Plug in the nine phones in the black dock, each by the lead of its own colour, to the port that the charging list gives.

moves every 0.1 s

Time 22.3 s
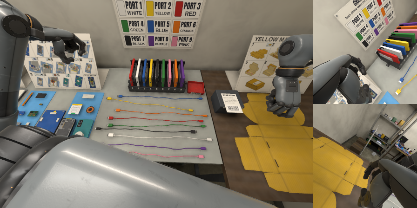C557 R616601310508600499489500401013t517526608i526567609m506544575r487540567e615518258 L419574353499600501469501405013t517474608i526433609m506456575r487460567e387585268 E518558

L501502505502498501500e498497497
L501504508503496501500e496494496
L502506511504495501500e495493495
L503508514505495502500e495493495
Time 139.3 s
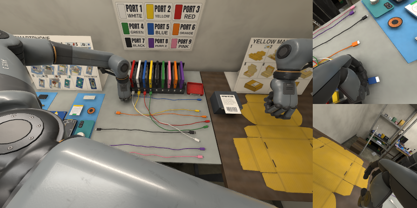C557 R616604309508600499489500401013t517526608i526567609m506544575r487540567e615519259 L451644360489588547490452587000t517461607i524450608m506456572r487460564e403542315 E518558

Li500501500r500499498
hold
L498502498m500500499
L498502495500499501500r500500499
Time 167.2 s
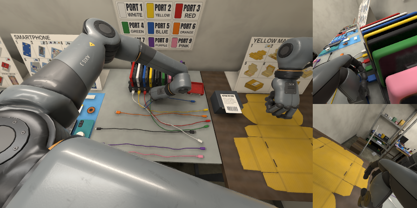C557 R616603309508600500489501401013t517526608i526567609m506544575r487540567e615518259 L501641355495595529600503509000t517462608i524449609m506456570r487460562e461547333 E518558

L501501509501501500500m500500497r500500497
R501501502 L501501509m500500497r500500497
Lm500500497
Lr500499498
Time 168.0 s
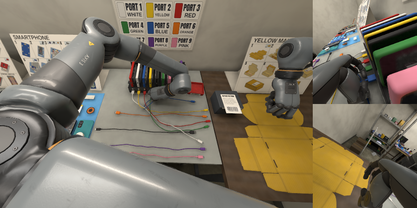C557 R617603309508600499489500401013t517526608i526567609m506544575r487540567e615518258 L501641353495595530600503508002t517467607i525441608m506456571r487460564e460546332 E518558

L499497497t500504501i501493502m500500504r500500504
L499493495t500505500i500494500m500500503
L499489490500499500500i500495500
L498486486500496500500
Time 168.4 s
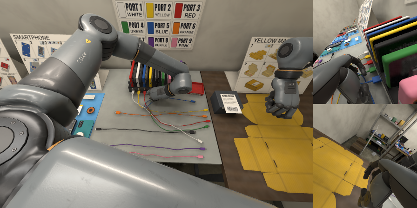C557 R616603309508600499489500401013t517526608i526567609m506544575r487540567e615518258 L500638350495595530600502509010t517472607i526435609m506456575r487460566e459544333 E518558

L497485481499490500500
L495484479499484500500
L490486479499480500500
R500500500 L486489481499478499500
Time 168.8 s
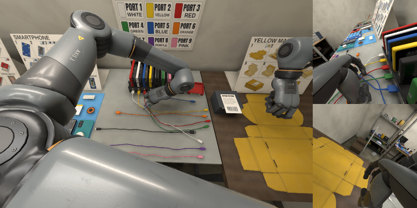C557 R616603309508600499489500401013t517526608i526567609m506544575r487540567e615518258 L497631342488596527594502533010t517473607i526435609m506456575r487460566e456542333 E518558

L482492484499476499500
L478494486498476499500
L476496489498476499500
L474498491499476499500
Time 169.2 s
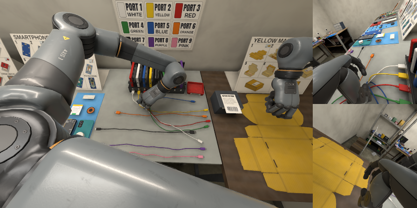C557 R616603309508600499489500401013t517526608i526567609m506544575r487540567e615518258 L487629336482596520576501564010t517473607i526435609m506456575r487460566e445543333 E518558

L474499493499477499500
L474499493498477499500
L474500494499477499500
L473500494499477499500
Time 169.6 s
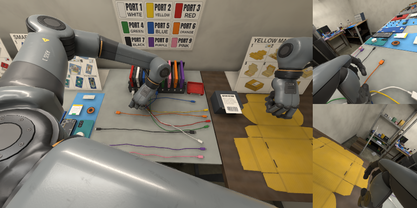C557 R616603309508600499489500401013t517526608i526567609m506544575r487540567e615518258 L475629333478597512550501587010t517473607i526435609m506456575r487460566e431543330 E518558

L473500495499476499500
L473501495499476499500
L473502494499477499500
L473503495498477499500
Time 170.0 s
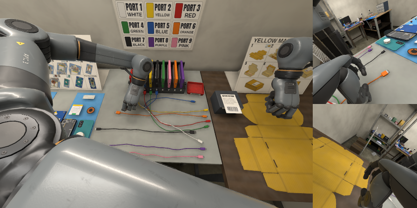C557 R616603309508600499489500401013t517526608i526567609m506544575r487540567e615518258 L464629330477597502516502599010t517473607i526435609m506456575r487460566e416543324 E518558

L473505495498478499500e472495482
L474507495499479499500
L477510495500485499500
L480514495500491499500
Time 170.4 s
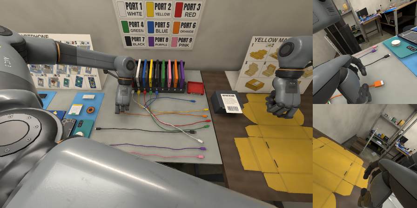C557 R616602309508600499489500401013t517526608i526567609m506544575r487540567e615518258 L453632328479598495490503599011t517473607i526435609m506456575r487460566e406541316 E518558

L486516497500495500500
L493515499
L497511499
L499507499
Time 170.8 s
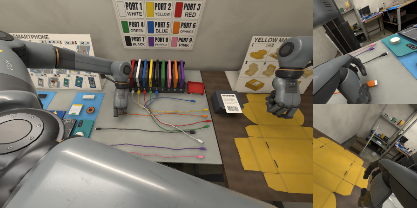C557 R616602309508600499489500401013t517526608i526567609m506544575r487540567e615518258 L450638327479597494487503599011t517473607i526435609m506456575r487460566e404543315 E518558

hold
L500501500
hold
hold
L499503500500501500500
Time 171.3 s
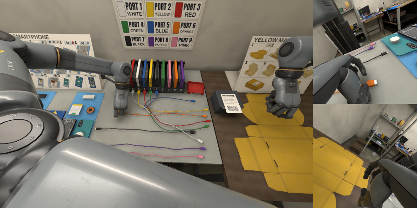C557 R616602309508600499489500401013t517526608i526567609m506544575r487540567e615518258 L450638327479597494487503599011t517473607i526435609m506456575r487460566e404543315 E518558

L498507500500502500500
L497511500
L497512500500501499500
L499510500
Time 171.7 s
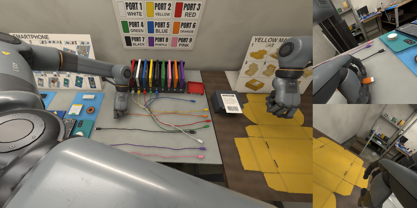C557 R616602309508600499489500401013t517526608i526567609m506544575r487540567e615518258 L449643327479598494489504599011t517473607i526435609m506456575r487460566e405545316 E518558

L500507500
hold
Lt500500501
Lt500498501i500503500
Lt500496501i500505500
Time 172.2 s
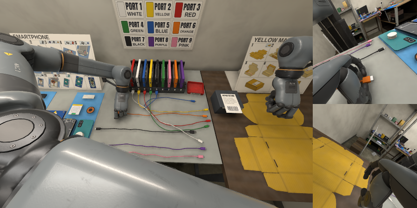C557 R616602309508600499489500401013t517526608i526567609m506544575r487540567e615518258 L449644327479598495489503599010t518472607i526436609m506456575r487460566e405546316 E518558

Li500505500
Li500505500
Li500505500
Lt500501500i500502499
L499502499t500496498i500505497m500500498r500500498
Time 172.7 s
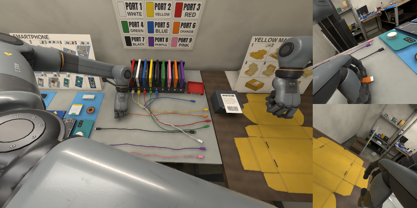C557 R616602309508600499489500401013t517526608i526567609m506544575r487540567e615518258 L449644327479598495489503599005t518470607i525442610m506456575r487460566e405546316 E518558

Lt501492496i500508494m500500497r500500497
Lt501490496m500500497
Lt501489496i499510495m500500497r500500497
Lt501489497m500500497r500500497
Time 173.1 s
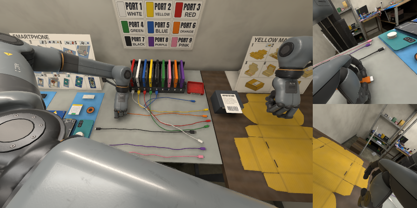C557 R616602309508600499489500401013t517526608i526567609m506544575r487540567e615518258 L449644327479598495489503599004t517469606i525442608m506456571r487460563e405546316 E518558

Lt501490497m500500497
Lm500500497r500500497
L500500499t502487495i499511493m500500497
L500496499t503482492i499516490m500500497r500499497
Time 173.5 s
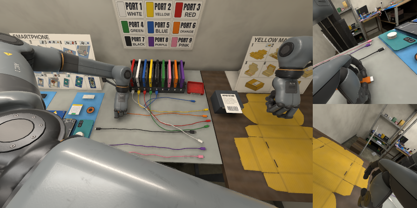C557 R616602309508600499489500401013t517526608i526567609m506544575r487540567e615518258 L449644327479598494489503599004t517469607i525442609m506456567r487460560e405546316 E518558

L501489500499501500500i499516489m500500497
L504477501500505500500t502485494i499514492m500500497r500499498
L508468502500511500500t501489496i499511495r500499498
L515464503500517500500t501490496i499510495m500499498
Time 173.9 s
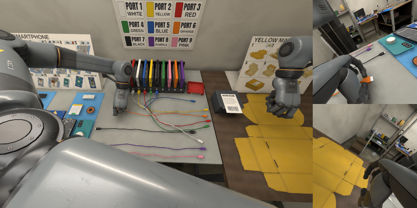C557 R616602309509600499489500401013t517526608i526567609m506544575r487540567e615518258 L450637327479598496495503600003t517469607i525442609m506456564r487458557e405542316 E518558

L521464505500521500500t502488495i499512493m500499499r500499499e516486511
L528468507500524500500t503486493i499513491
L533472508500524501500t503484492i499515490
L536478509500524501500t503482492i499517489
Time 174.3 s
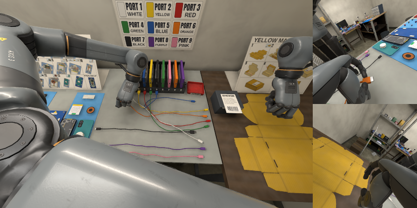C557 R616602309509600499489500401013t517526608i526567609m506544575r487540567e615518258 L462621331479598504531503595004t517469608i525442610m506455563r486457556e413538322 E518558

L539482509500524500500t503486494i499513492
L540488509500524500500t502491496i499509494r500499500
L542493509500524500500
L542498508500524500500e547499514
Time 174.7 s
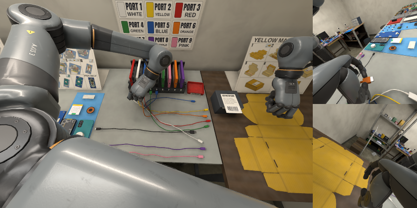C557 R616602309509600499489500401013t517526608i526567609m506544575r487540567e615518258 L479616335482598511563503578004t517469608i525442610m506455563r486457556e431538329 E518558

L542503507501523499500t502490496i499510494e550493510
L540511507501523499500e548495506
L538518507501524499500t502488495i499512493r500501500
L533525507501524499500t503486494i499513492
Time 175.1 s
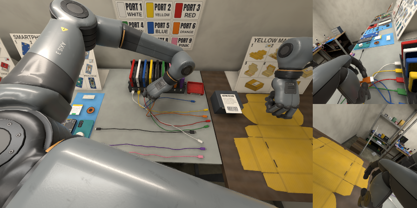C557 R616603309508600499489500401013t517526608i526567609m506544575r487540567e615518258 L497620338487598516586503551004t517469608i525442610m506455563r486457556e451537333 E518558

L527530507501523500500t503484492i499515490
L521534508500520500500t504482491i499517489
L516536510500516499500t504481490i499518487
L509531513501509499500
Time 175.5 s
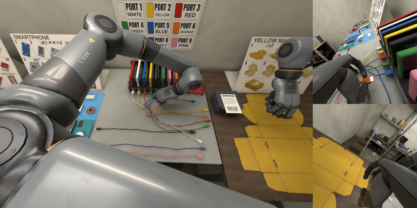C557 R616603309508600499489500401013t517526608i526567609m506544575r487540567e615518258 L508635342492598519597503523004t517469608i525442610m506455563r486457556e464545332 E518558

L505522515501503499500
L501513513500501499500
L500506509
L500502505t504482491i499517489
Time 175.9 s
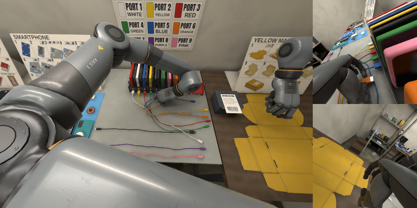C557 R616603309508600499489500401013t517526608i526567609m506544575r487540567e615518258 L509641347494598520598503520004t517469608i525442609m506455563r486457556e467549331 E518558

Lt503487494i499513492r500499500
Lt502491496i499509495
hold
hold
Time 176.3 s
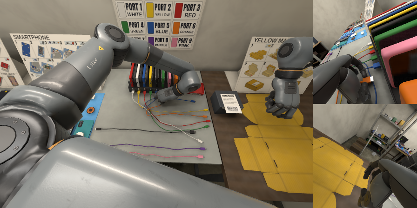C557 R616603309508600499489500401013t517526608i526567609m506544575r487540567e615518258 L509641348494598520598502520004t517469608i525442610m506455563r486457556e467549331 E518558

hold
hold
hold
hold
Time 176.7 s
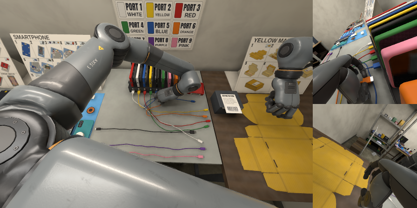C557 R616603309508600499489500401013t517526608i526567609m506544575r487540567e615518258 L509641348494598520598502520004t517469608i525442610m506455563r486456556e467549331 E518558

hold
hold
hold
hold
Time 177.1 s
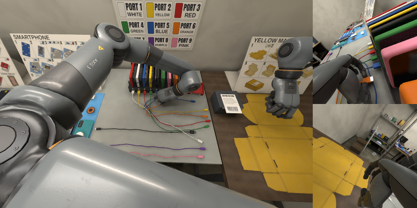C557 R616603309508600499489500401013t517526608i526567609m506544575r487540567e615518258 L509641348494598520598502520004t517469608i525442610m506455563r486456556e467549331 E518558

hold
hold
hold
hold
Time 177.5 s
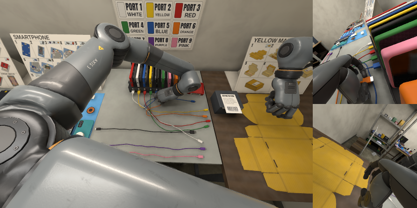C557 R616603309508600499489500401013t517526608i526567609m506544575r487540567e615518258 L509641348494598520598502520004t517469608i525442610m506455563r486456556e467549331 E518558

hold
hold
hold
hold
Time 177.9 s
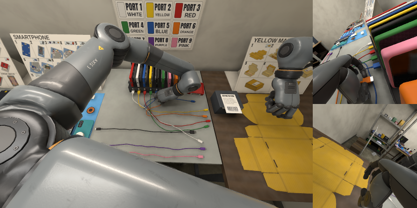C557 R616603309508600499489500401013t517526608i526567609m506544575r487540567e615518258 L509641348494598520598502520004t517469608i525442610m506455563r486456556e467549331 E518558

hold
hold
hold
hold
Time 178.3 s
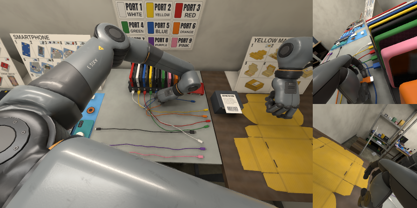C557 R616603309508600499489500401013t517526608i526567609m506544575r487540567e615518258 L509641348494598520598502520004t517469608i525442610m506455563r486456556e467549331 E518558

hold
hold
L500499505500500499500
L500498510
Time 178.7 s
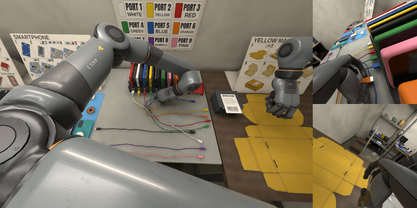C557 R616603309508600499489500401013t517526608i526567609m506544575r487540567e615518258 L509641348494598520598502520004t517469608i525442610m506455563r486456556e467549331 E518558

L500498511500500499500
L500499510500500499500
L500499508500500499500
L500500506
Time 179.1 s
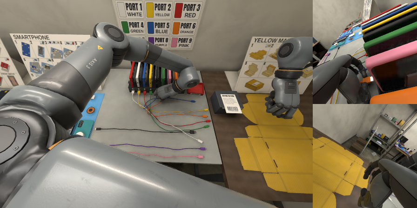C557 R616603309508600499489500401013t517526608i526567609m506544575r487540567e615518258 L509641353496598520598500520004t517469608i525442610m506455563r486456556e467549331 E518558

L500500505
L500500504
L500500503
L500500503t502490496i499510494
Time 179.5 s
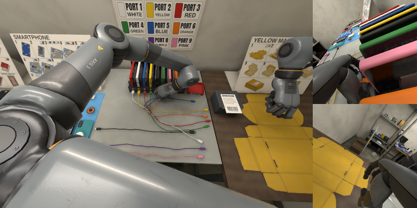C557 R616603309508600499489500401013t517526608i526567609m506544575r487540567e615518258 L510641354496598519598500520004t517469608i525442610m506455563r486456556e467549331 E518558

L500500505t503488495i499512493m500500501
L500500506t503486493i499514491
L500501506t504484492i499515490
L499501506t504482491i499517489
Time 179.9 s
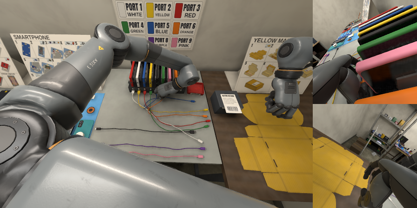C557 R616603309508600499489500401013t517526608i526567609m506544575r487540567e615518259 L510640356496598519598501520003t517469608i525443609m506455564r486456556e467549331 E518558

L499501507t505481490i499518487
L500501508
L500501509
L500501509r500501500
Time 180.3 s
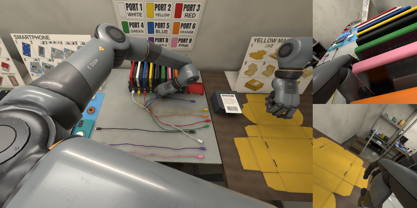C557 R616603309508600500489500401013t517526608i526567609m506544575r487540567e615518259 L510640358496598519598501520003t515468607i525443609m506455564r486456556e468549332 E518558

hold
hold
L499501503t506485493i499514491
L499500500t502495498i500505497
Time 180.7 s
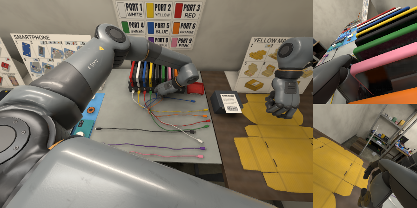C557 R616603309508600499489500401013t517526608i526567609m506544575r487540567e615518259 L510640358496598520598500520003t514468607i525443609m506455564r486457556e467549332 E518558

Lt500501500i500499500
hold
Lt500503500i500498500
Lt500503500i500497500
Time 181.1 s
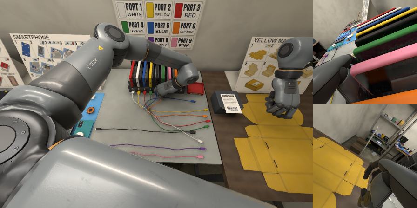C557 R616603309508600499489500401013t517526608i526567609m506544575r487540567e615518258 L509640357496598520598500520004t514469607i525442609m506455564r486457556e467549331 E518558

Lt500505500i500495500
Lt501502500i500495500m500501504r500501504
L500500498500501500500m500501505r500501505
L500501492503504501500t501499500i500497500
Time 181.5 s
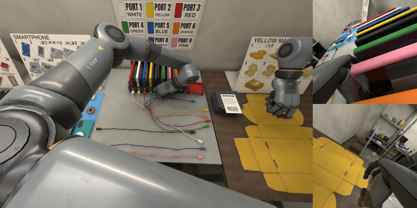C557 R616603309508600499489500401013t517526608i526567609m506544575r487540567e615518258 L509640357496598520598500520010t515473607i525437609m506456566r487458558e467549331 E518558

L501502485506507502500t501499500
L501503483506507503500
L501502486506507503500m500500501
L501501492t501500500m500500503r500501503
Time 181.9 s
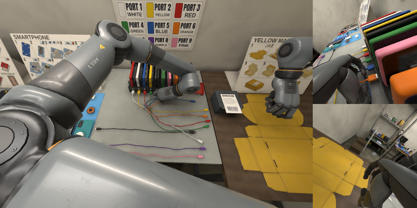C557 R616603309508600499489500401013t517526608i526567609m506544575r487540567e615518258 L510641351495596529600503509010t516472607i526435609m506456569r487458561e469547331 E518558

Li500501500m500500505r500501504
Lr500501504
Lt501499500m500500503r500500503
Lr500500502
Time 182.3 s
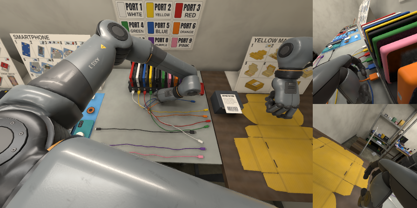C557 R616603309508600499489500401013t517526608i526567609m506544575r487540567e615518258 L510641351495595530600503508009t517472607i526436609m506456574r487460565e469547331 E518558

L499501501m500500501
L498501502t501498500i500502500
L498501502500500499500t500496500i499505500
hold
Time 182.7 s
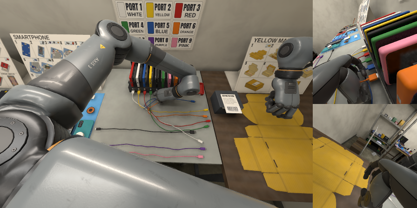C557 R616603309508600499489500401013t517526608i526567609m506544575r487540567e615518258 L509642351495595529600503508006t517470607i525438609m506456575r487459566e469547331 E518558

Li500505500
Li499505500
Lt500498500i499505500
Lt500497500i499505500
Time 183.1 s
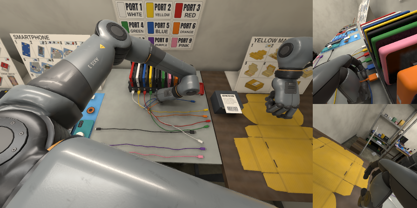C557 R616603309508600499489500401013t517526608i526567609m506544575r487540567e615518258 L509642351496595529600502508000t517467607i525445609m506456575r487459566e469547331 E518558

Lt500496500i499505500
Lt500496500i500504500
Lt500496500i499505499
Lt500496500
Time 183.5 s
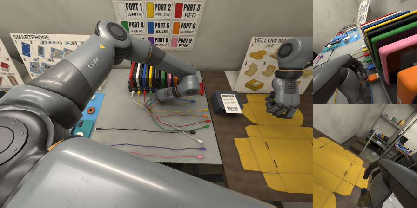C557 R616603309508600499489500401013t517526608i526567609m506544575r487540567e615518258 L509642351496595529600502508000t517463608i524449610m506456575r487459566e469547331 E518558

Lt500495499
Lt500499499i500501499
Lt501496498i500504497m500500499r500500499
Lt501493496i499507495m500500497r500500497
Lt501491495i499509494
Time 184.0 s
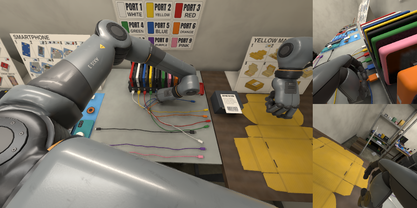C557 R616603309508600499489500401013t517526608i526567609m506544575r487540567e615518258 L509642351496595529600502508000t517462608i524449609m506456573r487459565e469547331 E518558

Lm500500497r500500497
L501500502m500500497r500500497
L501500504m500500497
L500500506m500500497r500500497
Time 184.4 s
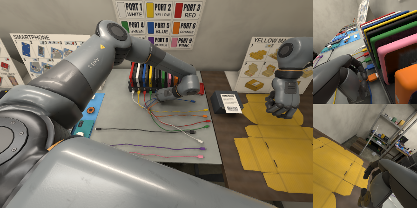C557 R616603309508600499489500401013t517526608i526567609m506544575r487540567e615518258 L510642352495596529600502508000t517462608i524450609m506456569r487459561e469547331 E518558

L500500507m500500497
L500500508501500500500m500500497r500499497
L500500510m500500497
L499500512m500500497r500499498
